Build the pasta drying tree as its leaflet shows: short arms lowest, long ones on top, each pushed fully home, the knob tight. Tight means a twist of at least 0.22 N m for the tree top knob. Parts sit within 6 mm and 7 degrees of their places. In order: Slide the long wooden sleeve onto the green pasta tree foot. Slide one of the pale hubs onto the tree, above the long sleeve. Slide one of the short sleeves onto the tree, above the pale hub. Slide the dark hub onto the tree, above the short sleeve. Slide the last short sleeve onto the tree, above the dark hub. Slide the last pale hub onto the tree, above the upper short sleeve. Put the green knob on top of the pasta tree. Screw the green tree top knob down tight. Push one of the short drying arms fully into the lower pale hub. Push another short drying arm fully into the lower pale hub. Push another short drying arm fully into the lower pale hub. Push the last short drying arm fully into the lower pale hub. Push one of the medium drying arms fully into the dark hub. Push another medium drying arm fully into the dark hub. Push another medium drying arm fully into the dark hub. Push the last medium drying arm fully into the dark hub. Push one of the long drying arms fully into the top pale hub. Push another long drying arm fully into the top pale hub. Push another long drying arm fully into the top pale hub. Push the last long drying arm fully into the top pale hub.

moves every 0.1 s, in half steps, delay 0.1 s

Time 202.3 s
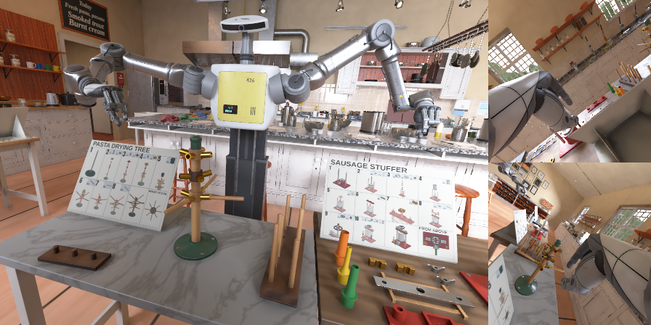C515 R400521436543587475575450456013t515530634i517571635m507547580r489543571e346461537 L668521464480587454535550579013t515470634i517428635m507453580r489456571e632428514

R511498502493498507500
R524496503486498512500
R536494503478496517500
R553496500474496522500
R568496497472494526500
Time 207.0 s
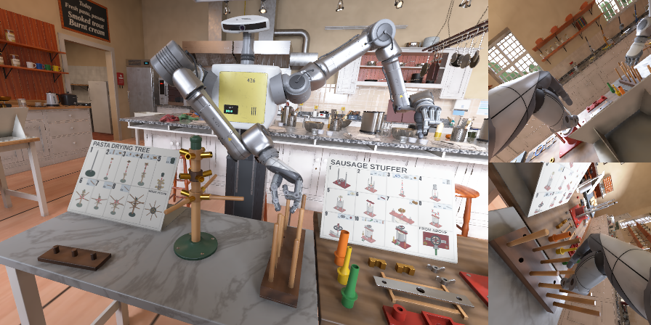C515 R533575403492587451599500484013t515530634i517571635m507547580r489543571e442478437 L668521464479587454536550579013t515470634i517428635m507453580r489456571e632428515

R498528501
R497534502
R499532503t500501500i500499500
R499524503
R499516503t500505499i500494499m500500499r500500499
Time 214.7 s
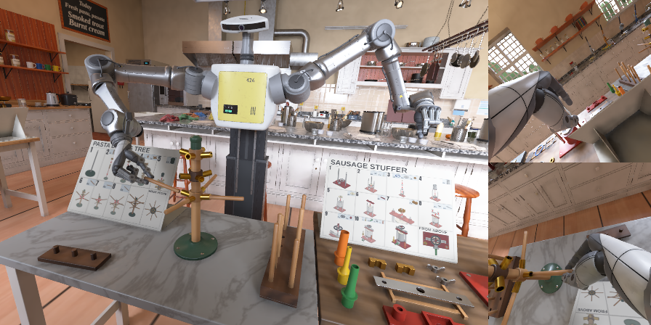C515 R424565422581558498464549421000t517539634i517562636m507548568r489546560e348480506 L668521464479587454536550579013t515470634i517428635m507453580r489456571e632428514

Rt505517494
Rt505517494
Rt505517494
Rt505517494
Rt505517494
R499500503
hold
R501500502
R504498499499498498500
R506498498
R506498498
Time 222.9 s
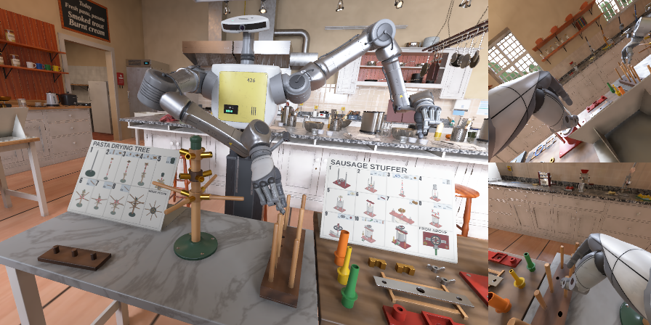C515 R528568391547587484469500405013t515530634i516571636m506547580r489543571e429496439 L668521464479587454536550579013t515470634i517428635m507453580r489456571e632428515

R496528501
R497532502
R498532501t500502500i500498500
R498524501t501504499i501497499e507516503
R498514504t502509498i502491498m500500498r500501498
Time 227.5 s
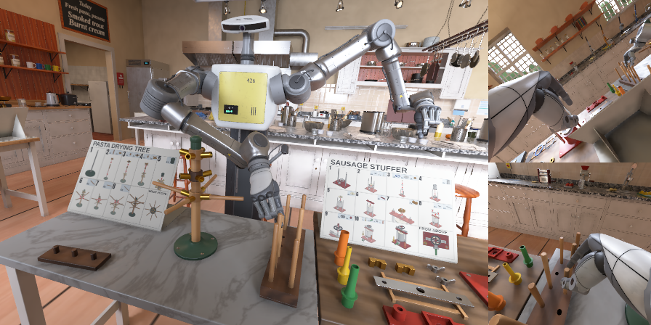C515 R528577390547587484469500405012t515531634i517571636m507547580r489544571e430504440 L668521464479587454536550579013t515470634i517428635m507453580r489456571e632428515

Rt500502500i500499500m500500501r500500501
Rt500503499i500496499m500499500r500500499
Rt499497501i499503501m500500501r500500501
Rt500498501
Ri500502501
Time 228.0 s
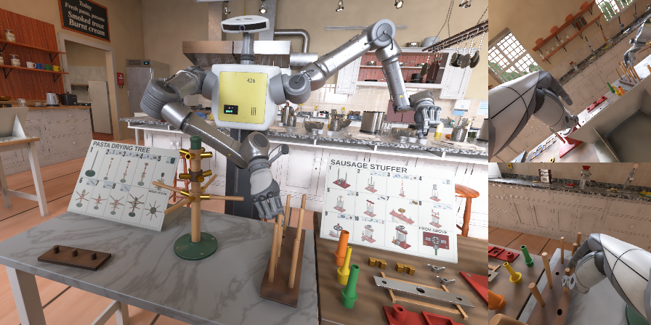C515 R528577390547587485470500405009t516533634i516568635m507547580r489544571e430504440 L668521464479587454536550579013t515470634i517428635m507453580r489456571e632428515

Rt500503500i500497500
Rt501506500i501495500
Ri500495500
Rt501505500i501495500
R498496504t501504500i501495500
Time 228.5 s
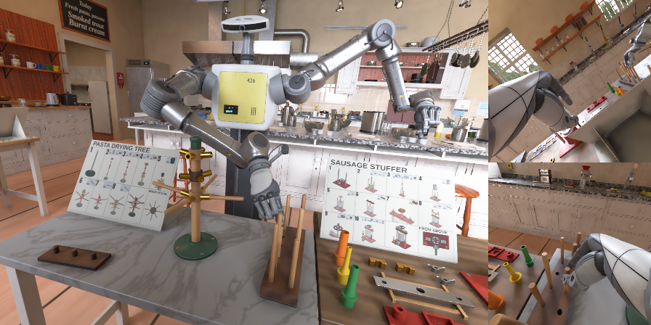C515 R528577390547587485470500405002t516538635i517564636m507547580r489544572e430504440 L668521464479587454536550579013t515470634i517428635m507453580r489456571e632428515

Rt500502499i500497499
Rt501509497i501491497m500500498r500500498
R498498501t501515494i502485494m500500496r500500497
Rt502517494i503484494r500500497
Rt502517494i503483493m500500497r500500497
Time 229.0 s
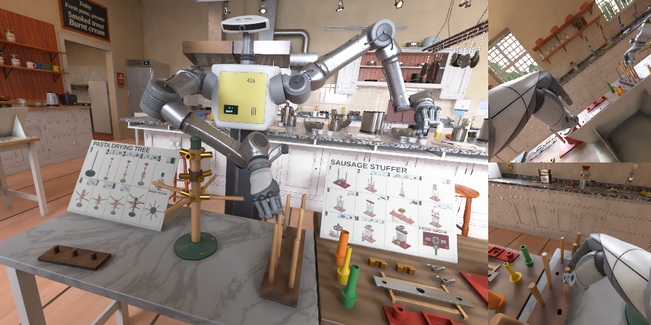C515 R528577390547587485470500405000t517539634i517562635m507547578r489544569e430503440 L668521464479587454536550579013t515470634i517428635m507453580r489456571e632428515

Rt502517495i503484494m500500497r500500497
Rt502517495m500500497r500500497
Rt502517494m500500497r500500497
Rt501516494m500500497r500501497
Rt501516494m500500497r500501497
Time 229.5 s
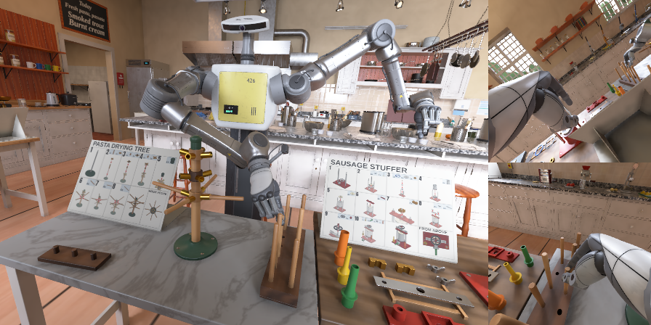C515 R528577390547587485470500405000t517540634i518562636m507548573r489544564e430503440 L668521464479587454536550579013t515470634i517428635m507453580r489456571e632428515

Rt501516494i502483493m500500497r500501497
Rt501516494m500500497
R499490503t502516494m500501497r500501498
R499480503t502516494i503484494
R497462502t502517494r500501499
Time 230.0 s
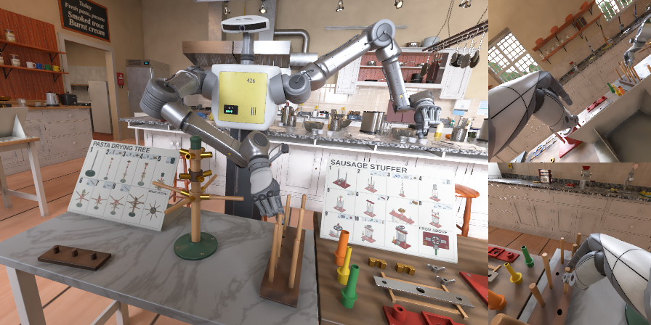C515 R528575390547587485470500405000t517539634i517561635m507549568r489546561e430502440 L668521464479587454536550579013t515470634i517428635m507453580r489456571e632428515

R497444502t502517494e497458492
R499420503t502516494e498436489
R499404503t501516494e496428491
R499394503t501516494e491428494
R499390503t501516495e495422496 Le503504501
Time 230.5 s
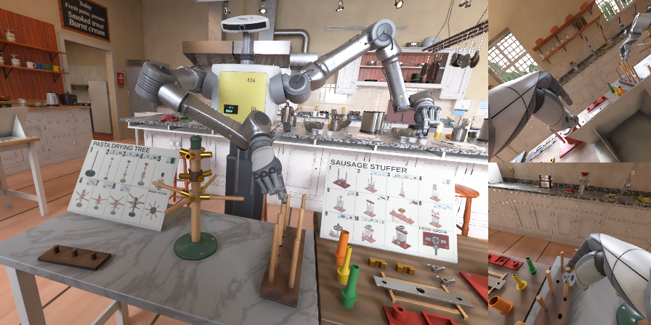C515 R528555390548587485470500405000t517540634i518562635m507549568r489546560e427488438 L668521464479587454535550579013t515470634i517428635m507453580r489456571e632428515

R499390503t501516495e497420499
R499388503t502516495e497420502
R496394501t502516494e496424505
R490400500503502501500t502516494e496428508
R476416492507504500500t502516494e488434511
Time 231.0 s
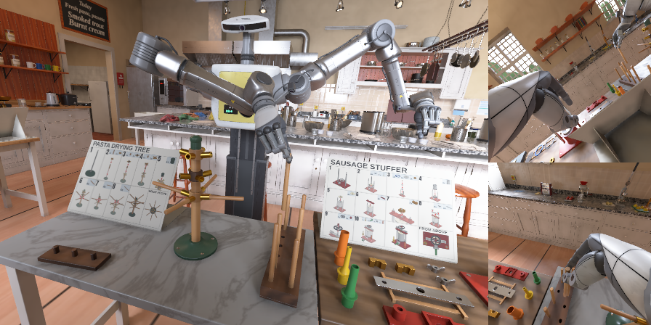C515 R527528390547587485469500405000t517540634i518562635m507549568r489546560e425468439 L668521464479587454536550579013t515470634i517428635m507453580r489456571e632428515

R458438485513508501500t502516494
R432464474518512502500
R412488466524516503500
R394508458527518504500
R387518453529520504500e465490512
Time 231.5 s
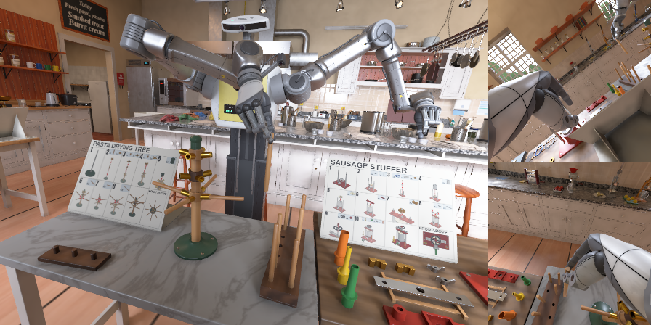C515 R509521383545589495458516410000t517540634i518562635m507549568r489546560e415459443 L668521464479587454536550579013t515470634i517428635m507453580r489456571e632428515

R383524456532520505500
R383524459533520502500
R380528465533522495500
R376532473531522489500
R375536486531520482500e440530521
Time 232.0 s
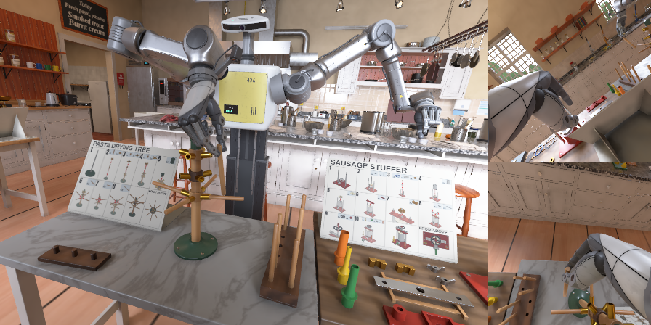C515 R479528373548587512444541428000t517540634i518562635m507549568r489546560e402462447 L668521464479587454535550579013t515470634i517428635m507453580r489456571e632428515

R373540494531522474500
R372540500532522469500
R372542504530522465500
R377540508526520463500
R380538511522520461500
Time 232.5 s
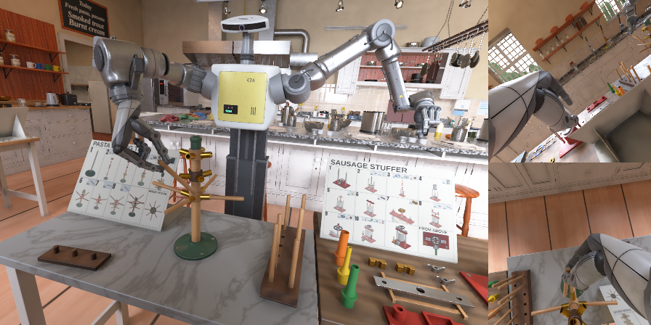C515 R451538373571567521448570451000t517540634i518562635m507549568r489546560e388472453 L668521464479587454536550579013t515470634i517428635m507453580r489456571e632428515

R389532515517520457500e445554540
R397528519510520454500e446556546
R404522522505520453500e446556553
R412522523501520451500e452560554
R429520526499520455500
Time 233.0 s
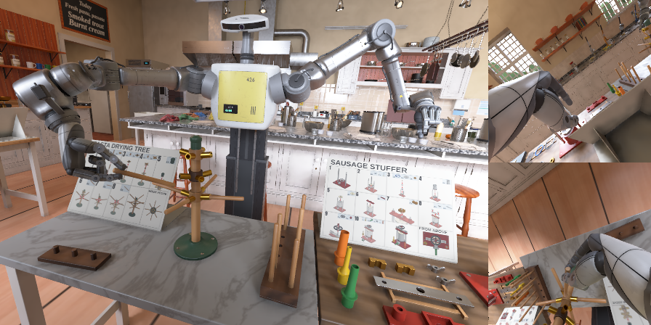C515 R423545377596528511477592468000t517540634i518562635m507549568r489546560e370490468 L668521464479587454536550579013t515470634i517428635m507453580r489456571e632429515

R447516526498518461500
R473514528499512469500
R497514528500508478500
R515508526499504488500
R525506522
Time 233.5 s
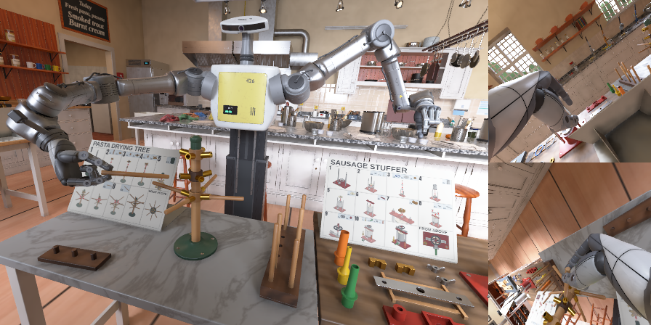C515 R418547382600504500496595468000t517540634i518562635m507549568r489546560e363499478 L668521464479587454536550579013t515470634i517428635m507453580r489456571e632429515

R521504517
R513502513
R506500508
hold
hold
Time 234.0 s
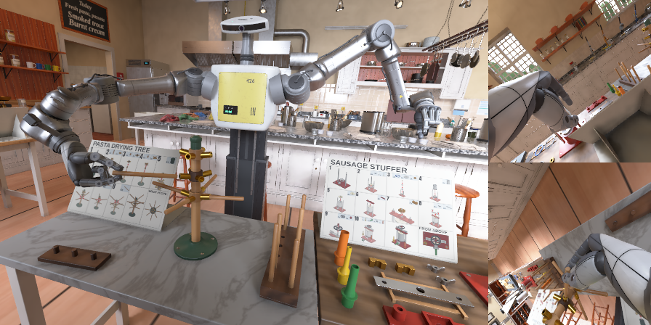C515 R421548385600504500496595468000t517540634i518562635m507549568r489546560e361499480 L668521464479587454536550579013t515470634i517428635m507453580r489456571e632429515

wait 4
R504498502
R507498503500498500500
R508498504
R506500506
R506500506
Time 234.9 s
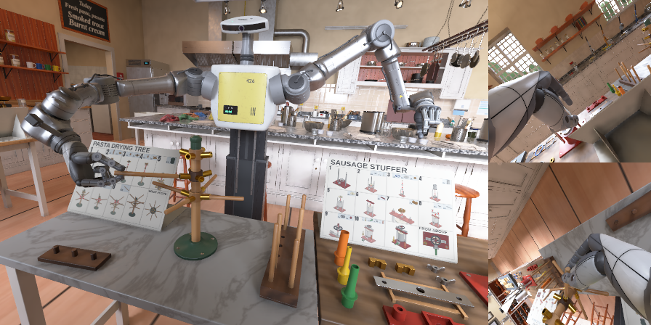C515 R423548385600504501497595468000t517540634i518562635m507549568r489546560e362499479 L668521464479587454536550579013t515470634i517428635m507453580r489456571e632429515

R504500507
hold
hold
R499498503
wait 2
R501498504
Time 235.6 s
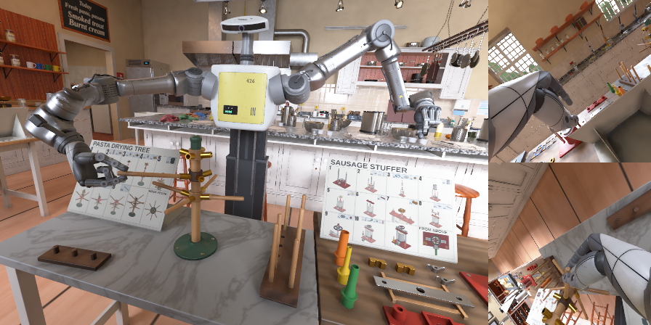C515 R424548385600504501497595468000t517540634i518562635m507549568r489546560e362499480 L668521464479587454536550579013t515470634i517428635m507453580r489456571e632429515

R504500507
R511502509499498498500
R515502512
R519502514
R516502513
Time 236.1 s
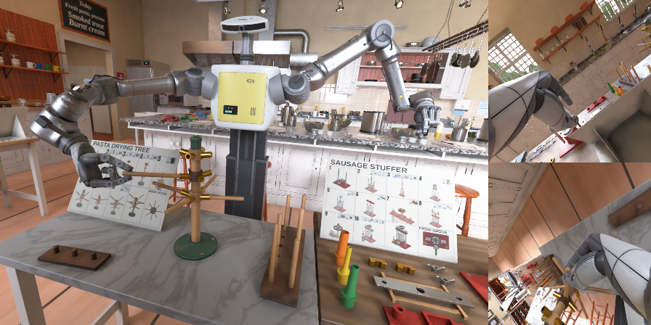C515 R427549387600503502498595468000t517540634i518562635m507549568r489546560e361499480 L668521464479587454536550579013t515470634i517428635m507453580r489456571e632429515

R512500511
R507500507
R503500505
hold
hold
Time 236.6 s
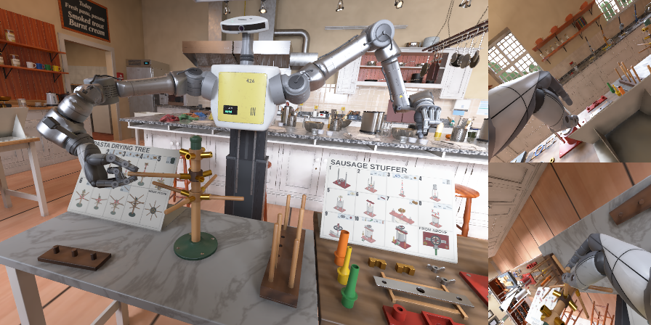C515 R429550388600503502497595468000t517540634i518562635m507549568r489546560e361499481 L668521464479587454536550579013t515470634i517428635m507453580r489456571e632429515

hold
Rt502508498i501491497 L492500498502502503500
R502500503t500499500i500499500 L479500490504506507500
R502502503i500501500 L461502478511510512500
R502504503 L443504466517516518500
R501504504t500500499i500501500 L420508453522522526500
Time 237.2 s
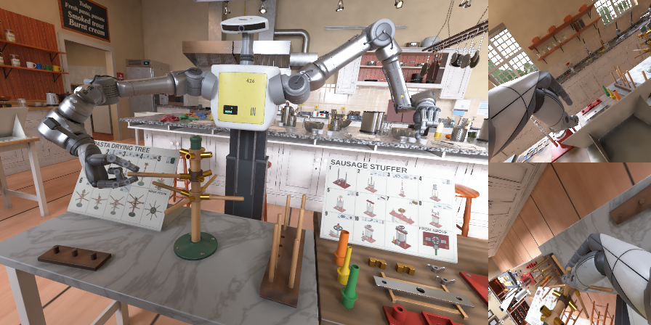C515 R429550388600503502498595468001t516538634i518563636m507549568r489546560e361500481 L662522460472587461537548580013t515470634i517428635m507453580r489456571e632428514

Rt500499500i500502500 L403510442527526533500
R494500502t499495500i499505500m500500501r500500501 L394512436531526535500
R487498499t499491500i499507500m500501504r500498505 L393516435530526533500
R476496497t499493500i499506500m500499507r500497507 L391522436527522530500
R464492497m500499504r500498507e502496496 L391528438528518527500
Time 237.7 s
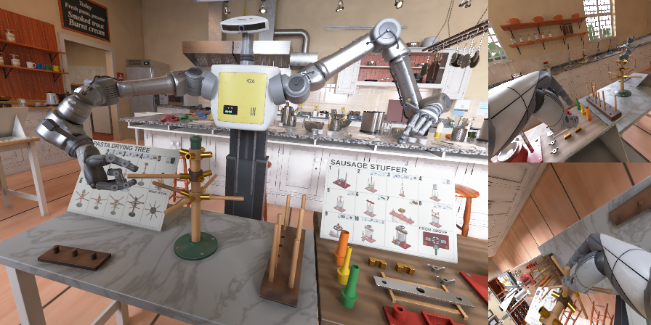C515 R428551388600503502498595468011t516532634i517569636m507549570r489545563e361500481 L636526446443582492543538582013t515470634i517428635m507453580r489456571e634431506

R448488509m499498507r500499506e494492506 L391532438526516524500
R432484521r500500504e485486520 L391534438523512520500
R420480542m500500505 L389538440523510520500
R412472559 L389538440524510518500
R406468575 L388538438524510518500
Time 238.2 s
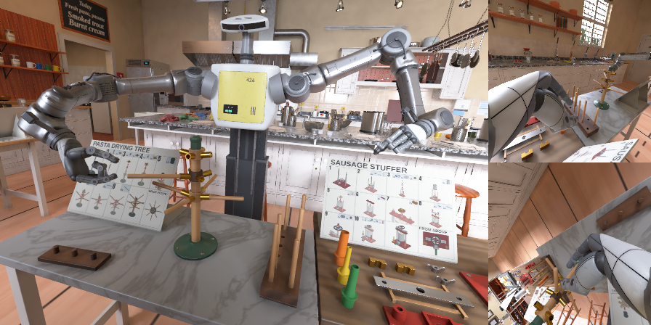C515 R410546395600503501497595468013t515530634i517571636m507547579r489543571e355496490 L604536429428566521548526584013t515470634i517428635m507453580r489456571e642446494

R405464584500500500500m500500501 L391540438524508518500
R401464586 L391544438524506518500
R402464588e472462572 L392548440524504518500
R402464588e477462569 L394550439523502516500
R402464588e482464563 L395556441522498514500e487608427
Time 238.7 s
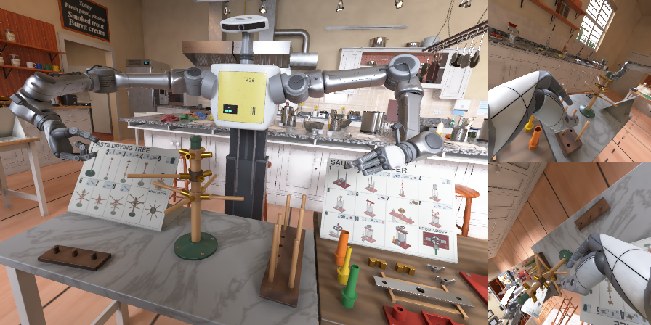C515 R388538414600504500497595468013t515530634i517571636m507547580r489543571e347489507 L579545416421549538550516585013t515470634i517428635m507453580r489456571e646467482

R402464588 L397560444522496514500
R401464586 L398560446522494512500
R402466588500500500500 L407562452521494510500
R402464588 L420558457518494509500
R404464587 L440552468513494508500
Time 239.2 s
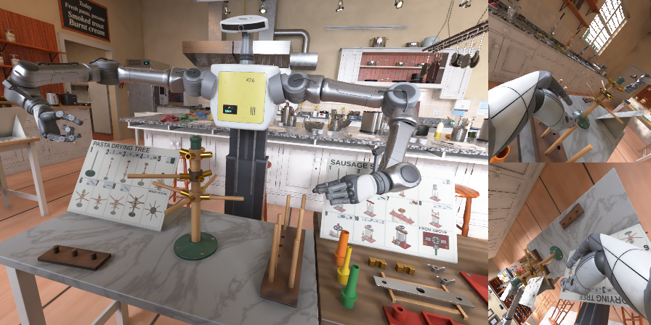C515 R360529438600504499496595468013t515530634i517571636m507547580r489543571e344478527 L552561401415530544547503588013t515470634i517428635m507453580r489456571e638497462

R409466583 L459542479508496504500
R423472571 L478528488
R438476559 L491516497502498499500
R459484542
R475488527
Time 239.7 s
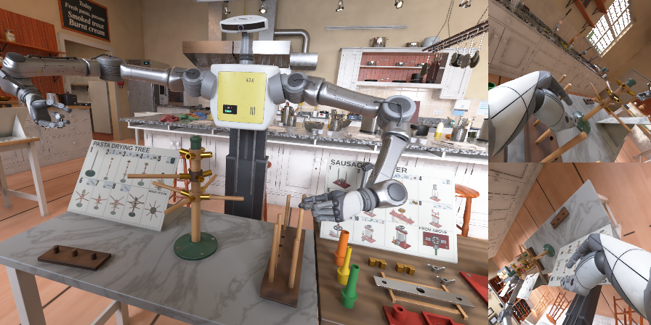C515 R342522454600504500496595468013t515530634i517571636m507547580r489543571e344475532 L546568397414526544546500589013t515470634i517428635m507453580r489456571e634505458

R489494512 L503500501
hold
hold
hold
hold
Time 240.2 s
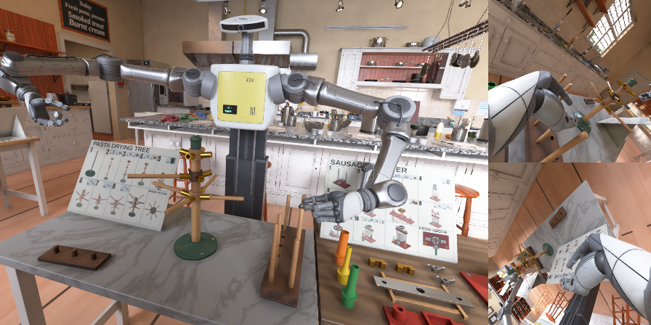C515 R340522456600504500497595468013t515530634i517571636m507547580r489543571e344475532 L546568397414526544545500589013t515470634i517428635m507453580r489456571e634505458

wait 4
R503498501 L504500502
R504498499 L507500503
hold
hold
hold
